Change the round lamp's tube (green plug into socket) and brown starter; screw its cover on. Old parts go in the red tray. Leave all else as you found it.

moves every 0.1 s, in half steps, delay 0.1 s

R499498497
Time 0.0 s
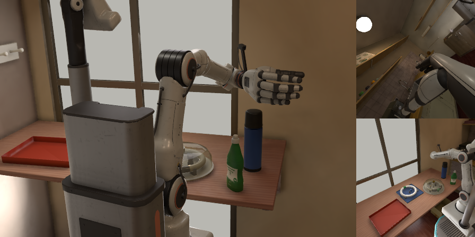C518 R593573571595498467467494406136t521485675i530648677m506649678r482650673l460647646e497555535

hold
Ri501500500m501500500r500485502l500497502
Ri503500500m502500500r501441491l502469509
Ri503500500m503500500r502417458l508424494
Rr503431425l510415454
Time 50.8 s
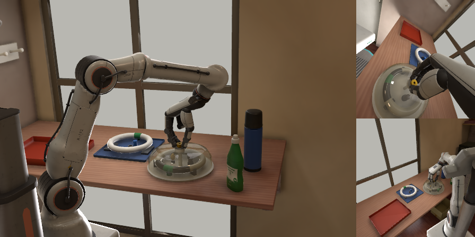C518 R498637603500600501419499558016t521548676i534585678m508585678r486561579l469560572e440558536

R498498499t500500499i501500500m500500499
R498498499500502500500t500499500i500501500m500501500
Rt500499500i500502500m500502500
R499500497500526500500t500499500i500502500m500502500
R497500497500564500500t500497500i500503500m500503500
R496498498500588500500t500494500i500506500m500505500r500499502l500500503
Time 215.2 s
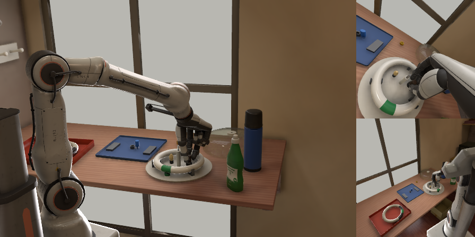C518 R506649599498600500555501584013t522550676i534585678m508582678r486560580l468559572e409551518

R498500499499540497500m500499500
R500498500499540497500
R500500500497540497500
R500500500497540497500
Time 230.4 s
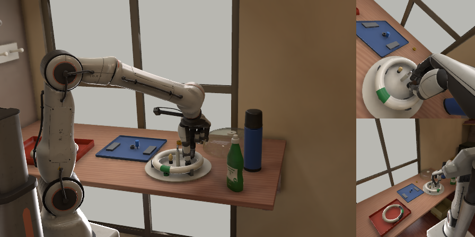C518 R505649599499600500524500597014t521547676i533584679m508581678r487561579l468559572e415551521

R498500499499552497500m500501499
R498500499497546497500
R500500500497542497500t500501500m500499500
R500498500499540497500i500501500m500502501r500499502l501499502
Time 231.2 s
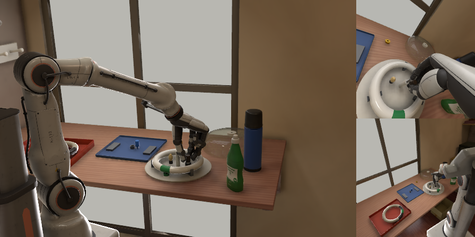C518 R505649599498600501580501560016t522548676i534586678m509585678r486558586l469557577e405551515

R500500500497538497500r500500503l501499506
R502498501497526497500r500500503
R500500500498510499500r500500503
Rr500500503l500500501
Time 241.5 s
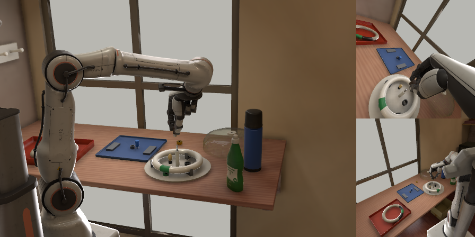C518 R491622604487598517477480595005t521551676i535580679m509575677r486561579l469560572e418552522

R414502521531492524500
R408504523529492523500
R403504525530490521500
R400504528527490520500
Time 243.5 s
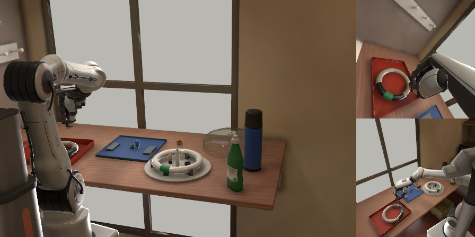C518 R383623637485597517443478579005t521551676i535580679m509575677r486561579l469560572e408553501

R417502533478492476500
R428522527481492479500
R444548520486494486500t505517494i495485494m499497498
R468576509492498494500t505518494
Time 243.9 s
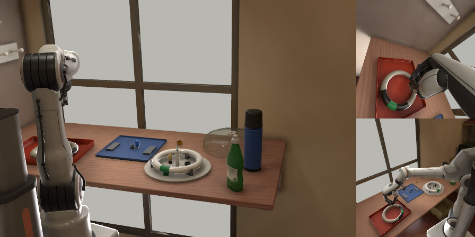C518 R368628642501600501437500578005t521551676i535580679m509575677r486561579l469560572e409551518

R491590501t505519494
R502586496
R503570497504500502500
R503548499
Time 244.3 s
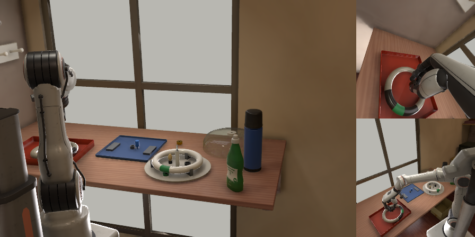C518 R366646643501600499437501578005t521551676i534581679m508575677r486561579l469560572e408551523

R503532497
R503516497t505517495m500498500
Rt505513496i498487495m501500500
hold
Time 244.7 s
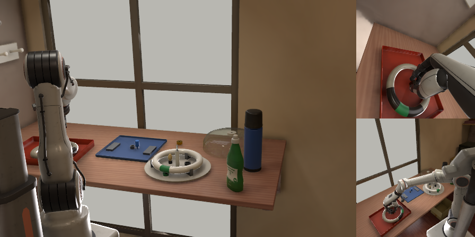C518 R367651643501600500437501578005t521551676i534581679m508575677r486561579l469560572e408551524

R501498498
Rt504513496m500499500
R501502498
R503508499
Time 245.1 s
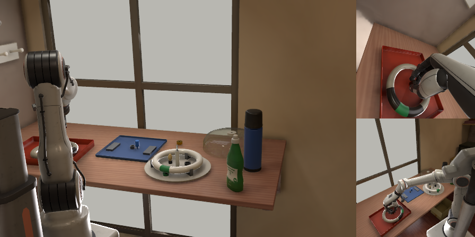C518 R366651643501600500437500578006t522551676i535580679m509576678r486561579l469560572e408551524

R503510499
R501510498
R501510498
R501510498
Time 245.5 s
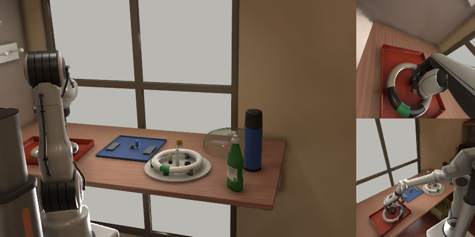C518 R366653643501600500437500578006t521551676i535580678m509575678r486561579l469560572e408551525

R501498498t504515495i496487495m500498499
hold
Rm500499500
hold
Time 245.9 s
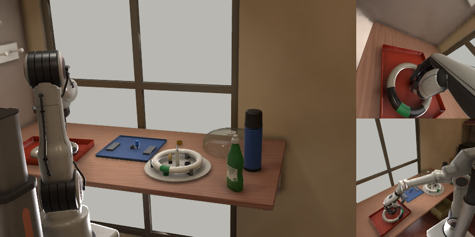C518 R366653643501600500437500578006t521551676i534581678m509575677r486561579l469560572e408551525

hold
hold
Rt501492500i500504500m501504500
Rt502494499i499504500
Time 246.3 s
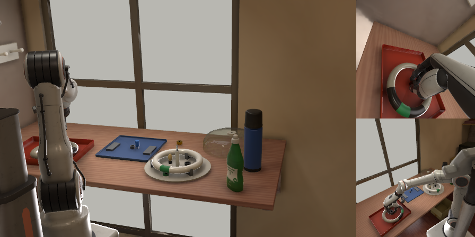C518 R366653643501600500437500578007t522550676i534581679m509576677r486561579l469560572e408551525

Rt502494499i499504500m501504500
Rt499490500i499504500m500505500
Rt498492501i499504500m499504500
Ri498504500
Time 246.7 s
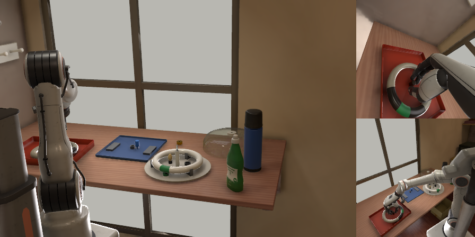C518 R366653643501600500437500578024t522539676i533587678m509582677r486561579l469560572e408551525

Rt499499501i498504500m498501501
Ri498504500
Ri499504500
Ri499504500m498500500
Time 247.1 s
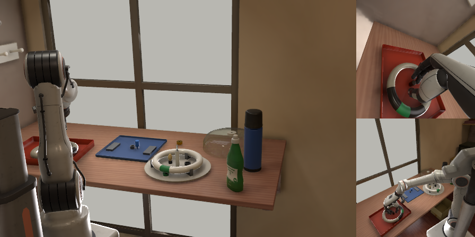C518 R366653643501600500437500578028t521538677i530592678m508583678r486561579l469560572e408551525

Ri500504500
Ri500504500
hold
hold
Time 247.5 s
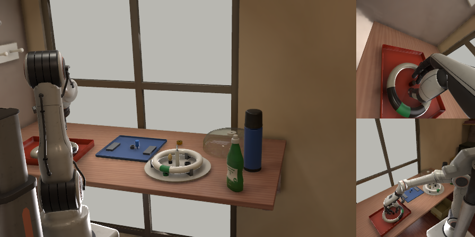C518 R366653643501600500437500578031t521538677i530597678m506583678r486561579l469560572e408551525

R503498499
hold
R503498497
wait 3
R500486500t500503500i504495500m503509500r500496515l502496513
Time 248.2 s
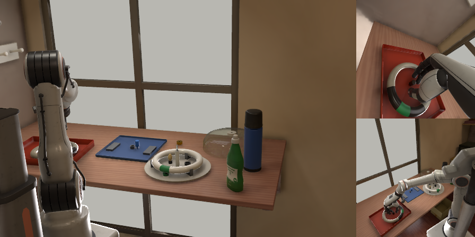C518 R367653642501600500437500578031t521538677i530597678m506583678r486561579l469560572e408551525

R500470500
R503456499
R504448500
R511434500
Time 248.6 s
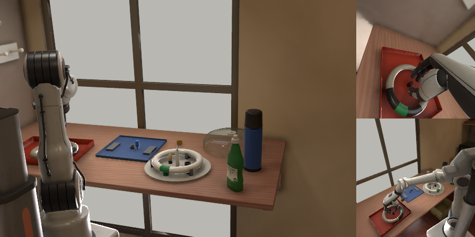C518 R367646643501600500437500578030t522541677i534592678m509592678r486557594l470556585e409551522

R519428501502502505500
R530446500509506515500
R538474498514510523500
R546492498516512528500
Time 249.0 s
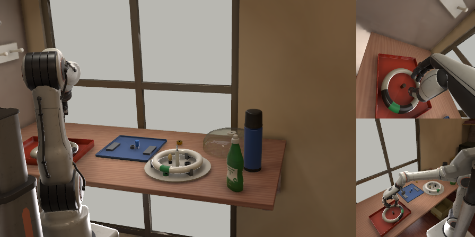C518 R371634643494600505439492579030t522541677i534592678m509592678r486557594l470556585e409551515

R555498499516514530500
R560502501516516530500
R562502502514516530500
R565504501514516530500
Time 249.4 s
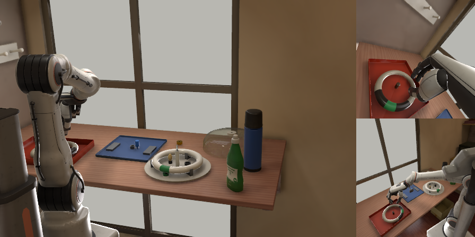C518 R382633644473594519452470583030t522541677i534592678m509592678r486557594l470556585e408552509

R568504502512516529500
R575504503509516530500
R583504504505518530500
R595504507500520526500
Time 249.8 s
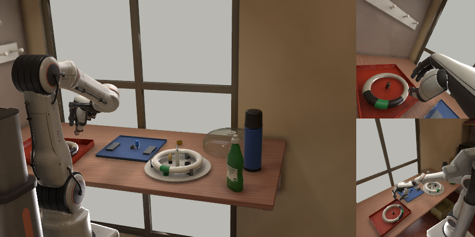C518 R397633645456584531471453584030t522541677i534592678m509592678r486557594l470556585e407551513

R600504509495522522500
R602502510487522510500
R601502512478522500500
R590498511474520489500
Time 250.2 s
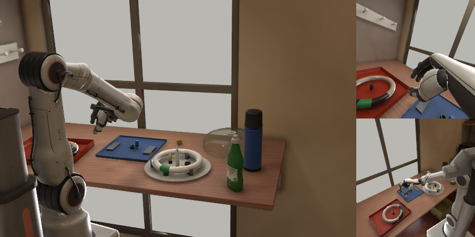C518 R418633647451580535491455589030t522541677i534592678m509592678r486557594l470556585e410551519

R580498511473520482500
R568496509474518479500
R561496510473516476500
R556498510475516472500
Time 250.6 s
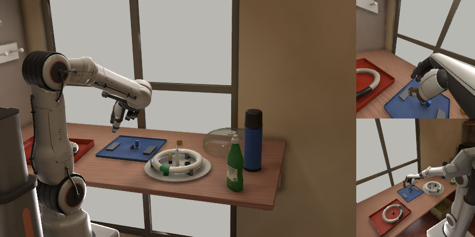C518 R435633649464590525500474596030t521541677i534592678m509592678r486557594l470556585e411551520

R553498509477514471500
R553498509477514471500
R550502510477514471500
R536508508478514469500
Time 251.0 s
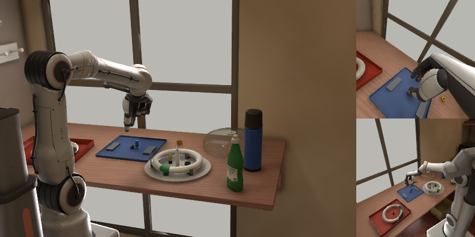C518 R448633650484598511507490599030t521541677i534592678m509592678r486557594l470556585e412551523

R519512506482512471500
R508506506489508480500
hold
hold
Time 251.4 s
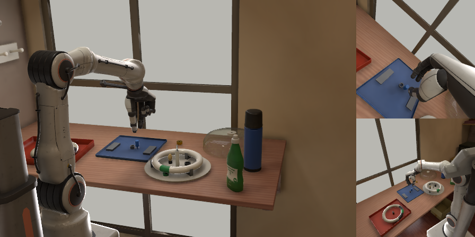C518 R453636651499600500514500599030t521541677i534592678m509592678r486557594l470556585e412552525

hold
hold
R500534500t500503500i500496500m500496500
R498568499t500503499i499497499m500498499r500500499
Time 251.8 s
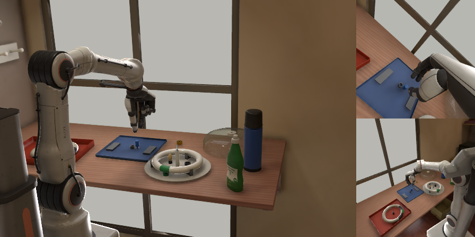C518 R453636651500600500514500599030t521541677i534592678m509592678r486557594l470556585e412552525

R498572499t500509498i499494498m500495498r500500497l500500497
R499550497t500501500i500499500m500499500r500499500l500500499
R501530498t500506499i500496500m500496499r500500499l500500499
R501520498t501511497i499494499m500494498r500501496l500501497
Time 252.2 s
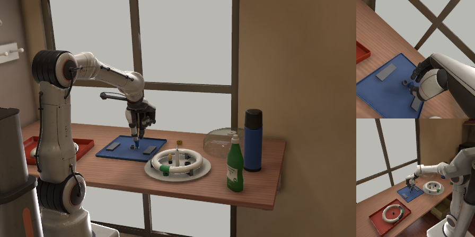C518 R453649651499600500514500599020t522546676i534588678m509588677r486557593l470556583e414552529

R501510498t500499500i500499500m500499500r500500501l500500501
Rt499494502i501504501m500503502
Rt499491503i501505501m500505502r500500503
Rt500496501i500503500
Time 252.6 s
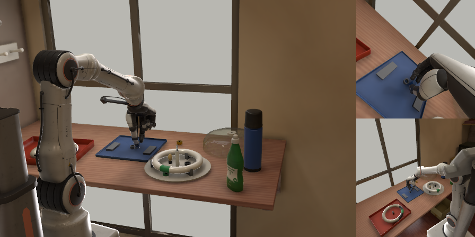C518 R453652651500600500514500599019t521546676i534587678m509587678r486557593l470556584e414552529

Rt500499500m500501500
Rt500501500i500499500
Rt500506500i500497500m500496500
Ri500496500m500495500
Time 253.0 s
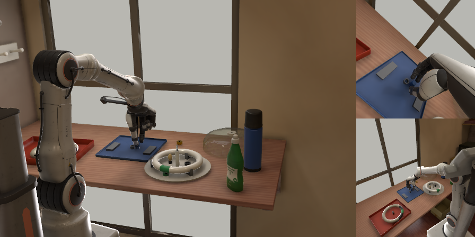C518 R453652651500600500514500599021t521546677i534588678m509588678r486557593l470556584e414552529

Rt500506500i500495500m500495500
Rt500505500i500496500m500495500
Rt500505500i500495500m500495500
Rt500500499i500495500m500499500
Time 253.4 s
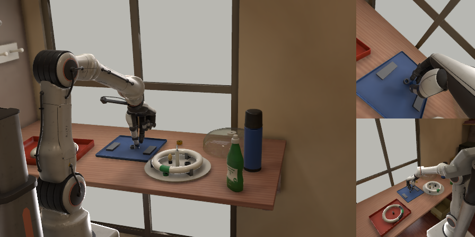C518 R453651651500600500514500599010t521551677i534583678m509582679r486557593l470556584e414552529

Rt500505498i500499499m500498498
Rt501511496i499498498m500495497r500500497l501500498
R501500498t502515496i499497498m500494497r500500496l501501496
Rt501511497m500495498r500500496
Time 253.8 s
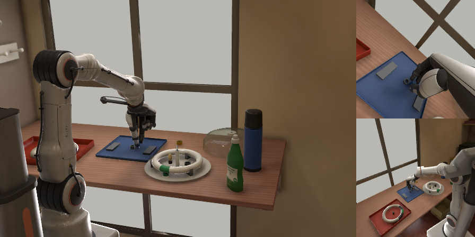C518 R453652651500600500514500599008t521553676i534582678m509582678r486557591l470556582e414552529

Ri499495499r500500496l501501496
Rm499494498r500500496l501501497
Rr500501496l500501497
Rr500501496l500500497
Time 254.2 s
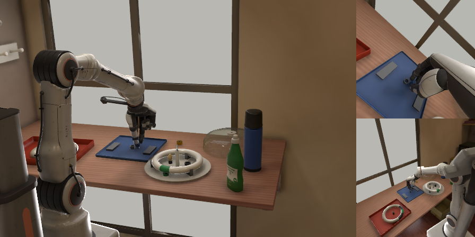C518 R453652651500600500514500599008t521553676i534582678m509581678r486558586l470557578e414552529

Rr499501496l500501497
R499496497
R499490497r499501497l500501497
R500480500
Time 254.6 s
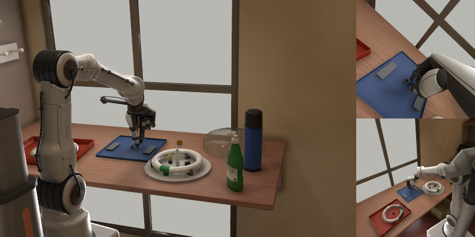C518 R453651651500600500514500599008t521553676i534582678m508581678r486558582l469558574e414552529

R500470500r500502498l500501498
R501462498
R501450498
R502432501m500495498r499502499
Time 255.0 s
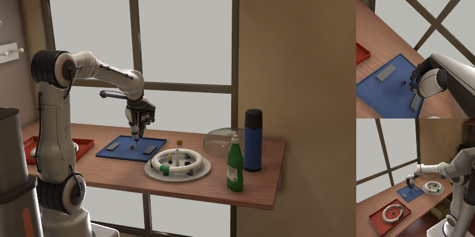C518 R453643651500600500514500599008t521553676i534582678m508581678r486560580l469559573e413552526

R500414500
R504408495501500498500
R515416485502498490500t500511497i499494498m500494497
R526438469503496482500t501513496i498493498m500493497
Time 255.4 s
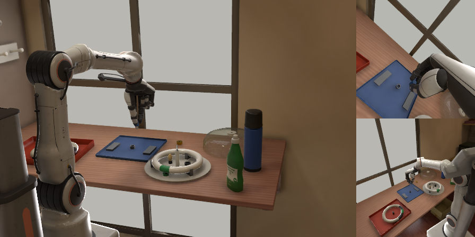C518 R454625650503600501514498599008t521553676i534582678m509581678r485561580l469560572e411551522

R535466456506494474500t501514496
R541488448509492469500
R549500440508490464500i499493497
R558502433508490464500
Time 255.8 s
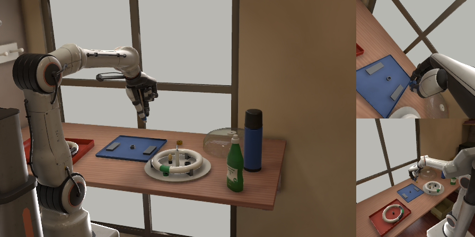C518 R464620640525596508507490599007t521553676i533582678m509581678r485561580l469560572e405552509

R565502427506490470500
R570502425503490477500t501512496i499494498
R575502423499490487500t500510497i499495499m500494498
R577500424495492496500t501512496i498494498m500494497
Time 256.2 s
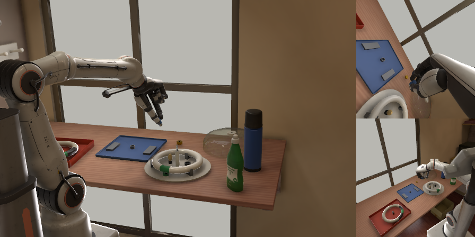C518 R480620624541590514497486599007t521553676i534582678m509581678r485561580l469560572e396554502

R579498424491492507500t501513496i498493498m500493497
R580498427488490519500
R580498431487492527500t501514496
R575502440484492533500
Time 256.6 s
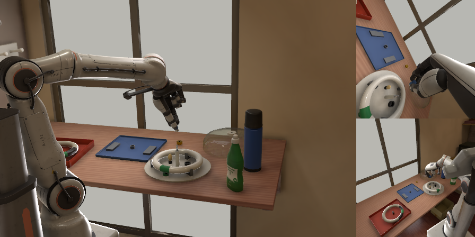C518 R496620608530595511491491599007t521553676i534582678m509581678r485561580l469560572e399552512

R560516454483492536500
R543528468485494535500
R527536483487496531500
R513534495490496524500
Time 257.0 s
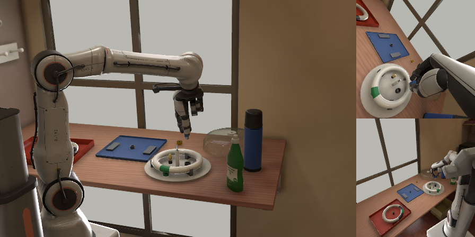C518 R505625600506600503487498599007t521553677i534582678m509581678r485561580l469560572e418552522

R504520500493498512500
hold
R498498499
hold
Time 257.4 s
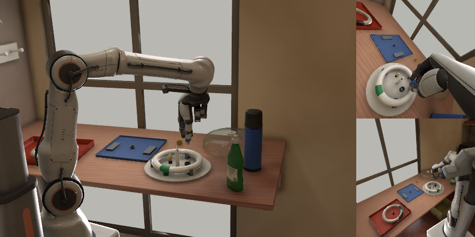C518 R505628599500600500486500599007t521553677i534582678m509581678r485561580l469560572e422552524

R498500499
hold
R497500501
R497500501
hold
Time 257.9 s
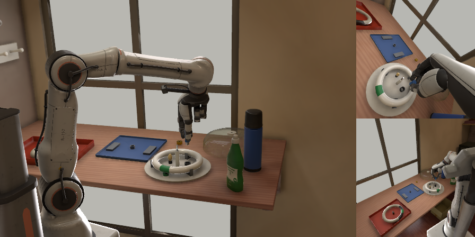C518 R505629600500600500486500599007t521553677i534582678m509581678r485561580l469560572e422552524

R498498499
hold
R498500499
R499526497
R500560494
R500570494
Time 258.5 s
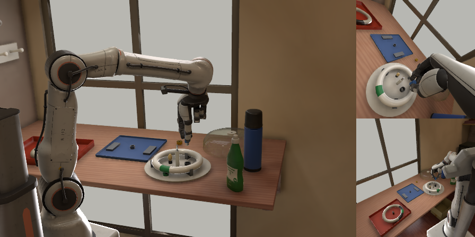C518 R505632599500600500486500599007t521553677i534582678m509581678r485561580l469560572e423552525

R500556496
R498536499
R498524499
R498512499
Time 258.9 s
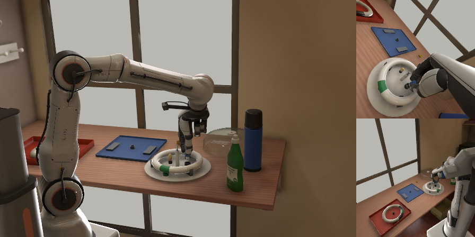C518 R505644599500600500486500599007t521553677i534582678m509581678r485561580l469560572e425553525

hold
hold
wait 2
R500502500
R500506500
